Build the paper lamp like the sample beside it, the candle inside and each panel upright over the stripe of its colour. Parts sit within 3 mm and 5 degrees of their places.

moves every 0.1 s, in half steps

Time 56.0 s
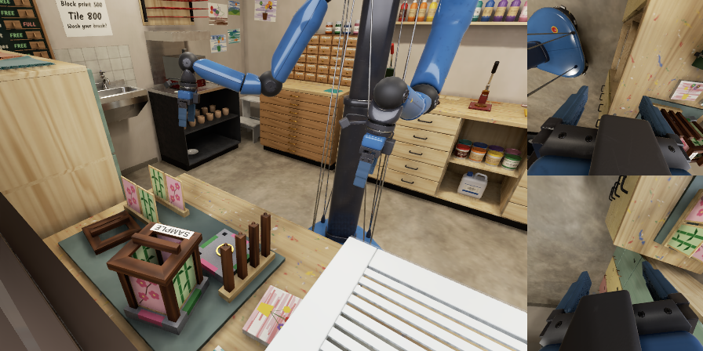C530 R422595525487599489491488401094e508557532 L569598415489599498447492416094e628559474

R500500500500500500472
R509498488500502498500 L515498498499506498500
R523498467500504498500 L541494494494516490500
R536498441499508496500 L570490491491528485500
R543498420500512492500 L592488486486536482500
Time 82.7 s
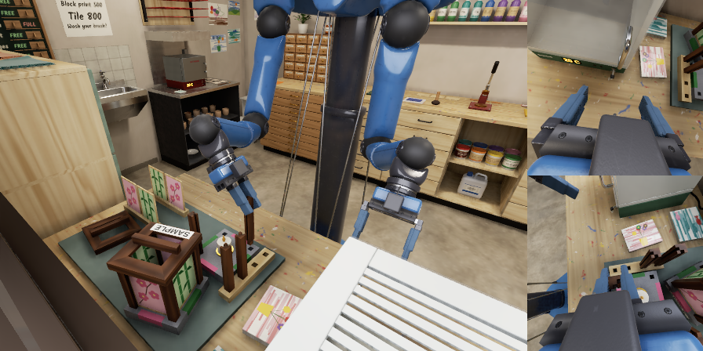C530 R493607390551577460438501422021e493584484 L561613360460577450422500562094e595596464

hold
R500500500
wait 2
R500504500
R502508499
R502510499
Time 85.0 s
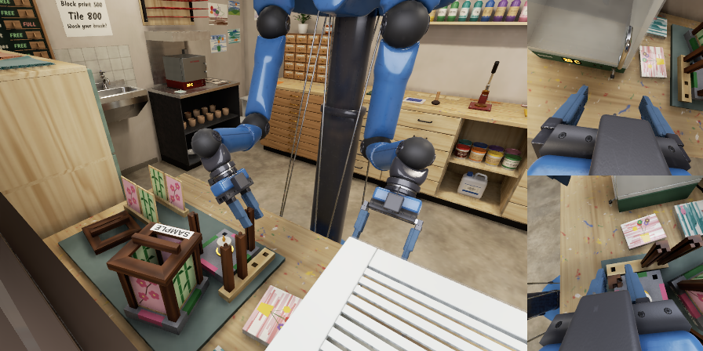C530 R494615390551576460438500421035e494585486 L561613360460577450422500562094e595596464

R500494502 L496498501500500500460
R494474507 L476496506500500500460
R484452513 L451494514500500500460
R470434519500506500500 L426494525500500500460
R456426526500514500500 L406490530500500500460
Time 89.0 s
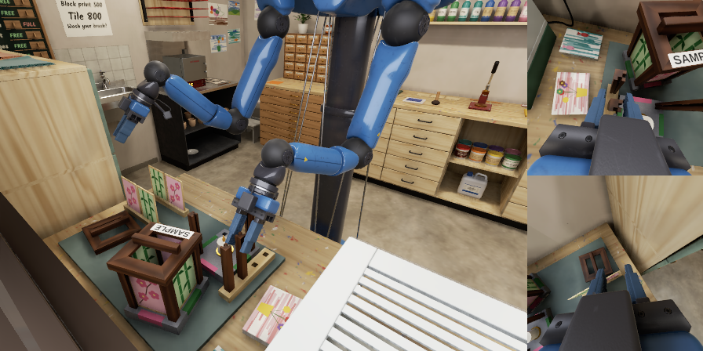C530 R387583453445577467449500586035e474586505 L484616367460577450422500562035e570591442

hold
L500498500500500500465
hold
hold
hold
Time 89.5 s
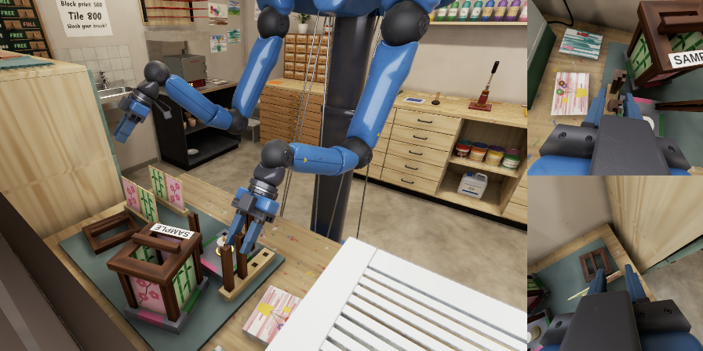C530 R387583453445577467449500586035e474586505 L484616367460577450422500562033e570591442

hold
L501498502
L501496502
L500480500
L498464500
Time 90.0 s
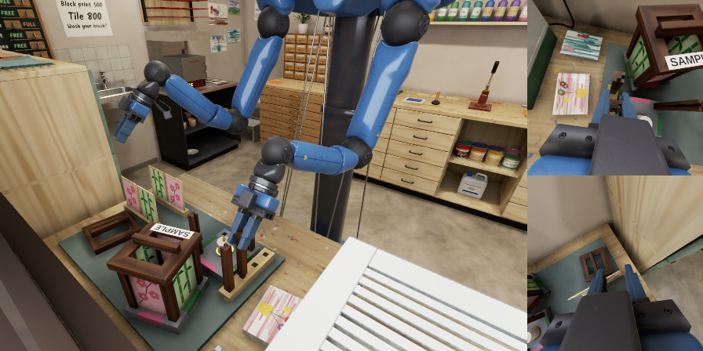C530 R387583453445577467449500586035e474586505 L484613367460577450422500562021e570591442

L496456501
L491452502
L471460507
L454472511500498500500
L454492511
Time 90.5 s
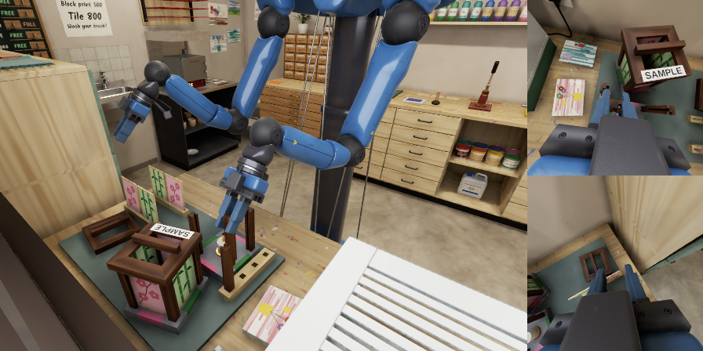C530 R387583453445577467449500586035e474586505 L476603369460576449421500562021e563588439

L465508508
L483516504
L496516501
L502510500
hold
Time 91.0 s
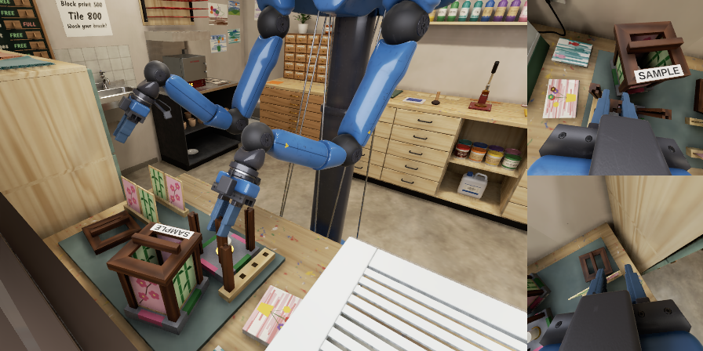C530 R387583453445577467449500586035e474586505 L473607370460577449421500562021e561587439

hold
hold
L500506500
L500510498
L500512498
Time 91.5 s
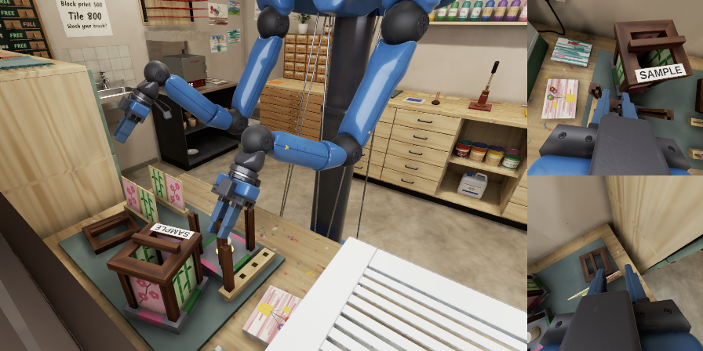C530 R387583453445577467449500586035e474586505 L473608369460576449421500562021e561587439

L502512500
L502514500
L500514500
L500508500
hold
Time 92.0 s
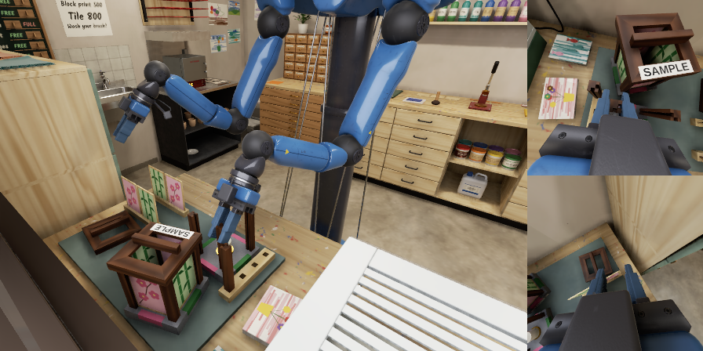C530 R387583453445577467449500586035e474586505 L473612369460577449421500562021e562588439

hold
L500508500
L500514500
L500514500
L500512500500500500514
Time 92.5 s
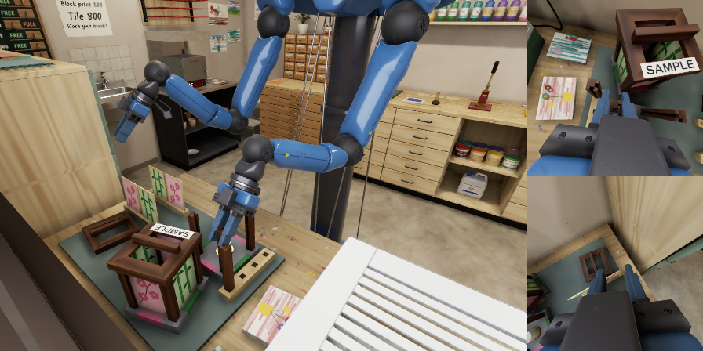C530 R387583453445577467449500586035e474586505 L473614369460577449421500562021e563588440

L500508500
hold
hold
hold
hold
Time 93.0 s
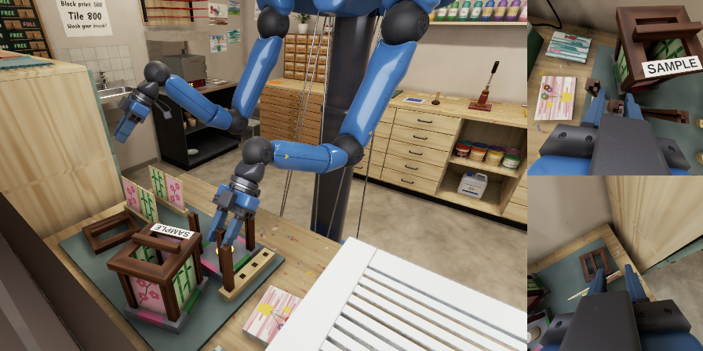C530 R387583453445577467449500586035e474586505 L473615369460577449421500562035e563588440

L501496502
L508476510
L513454516500498500500
L515446516500492498500
L514450512503484497500
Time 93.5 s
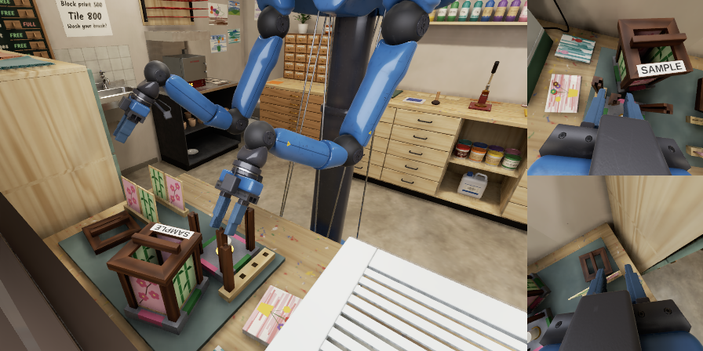C530 R387583453445576467449500586035e474586505 L476606372463577448419500558035e563588441

L509466498507468496500
L505484487509452496500
L503498480512444495500
L501504480514442495500
L501506482513442497500
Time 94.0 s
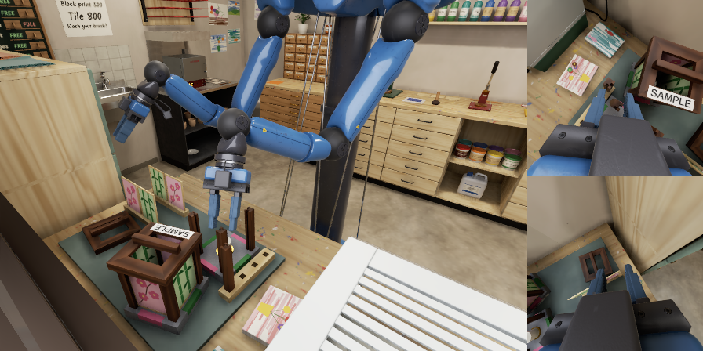C530 R387583453445577467449500586035e474586505 L477603368493584446401500514035e550581436

L504508484513442499500
L503506488512442501500
L502506490514442503500
L501506494513442505500
L501504494511442505500
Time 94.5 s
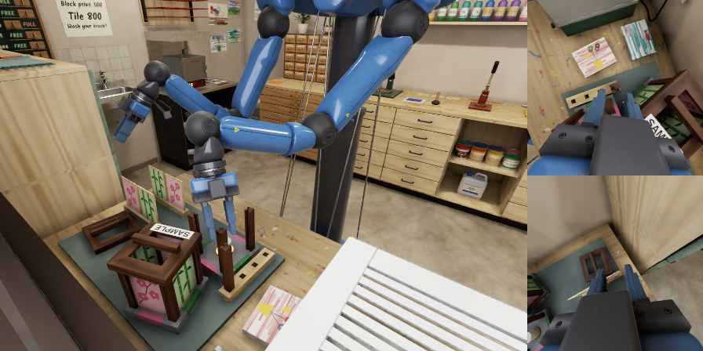C530 R387583453445577467449500586035e474586505 L477605365518590460409500458035e537568428

L501502496511444507500
L499502496511446507500
L500502494509456506500
L498502493505468505500
L498502493503478505500
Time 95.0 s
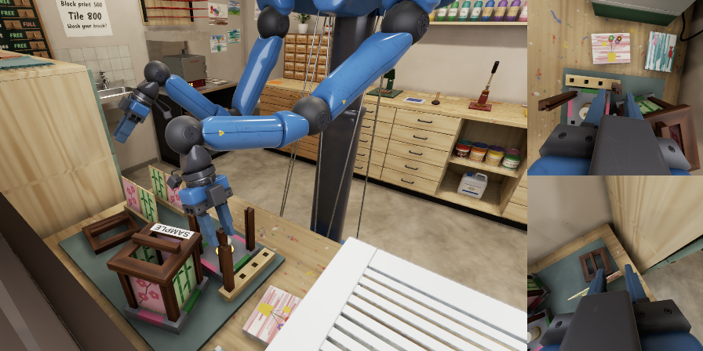C530 R387583453445577467449500586035e474586505 L477606364527593477434500425035e529555420

L498500493503486505500
L499498496501494502500
hold
hold
L507524496
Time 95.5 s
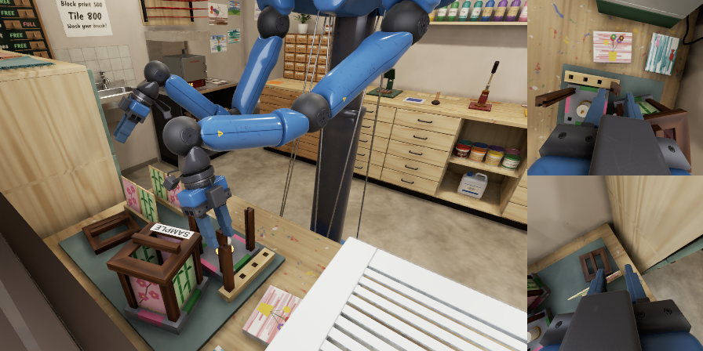C530 R387583453445577467449500586035e474586505 L477607363526594479437500422035e529552418

L513548489
L516552487
L513542489500500502465
L508526494
hold
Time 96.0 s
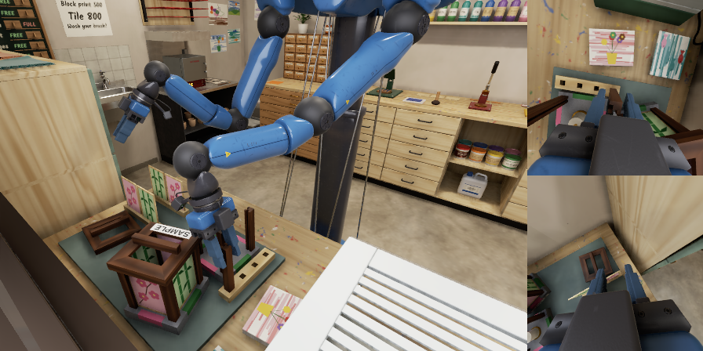C530 R387583453445577467449500586035e474586505 L480618360526594479438500422035e531554417

L500498500
hold
hold
hold
hold
L500494500
